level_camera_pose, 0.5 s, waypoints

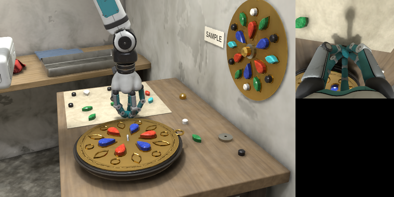R -81 436 949, -2 100 8, 89 5 -46, 27, tips 0 -22 147, 19 -6 147, 12 16 147, -13 18 147, -14 -4 148. Base. Camera 470, -1 38 93, 100 3 0
R480609487498600508589505454027t500500500i500500500m500500500r500500500l500500500 B500500500

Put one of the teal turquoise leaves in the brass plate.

R477597465499600499568500427008t500506497i490503496m494493496r505493496l507502495
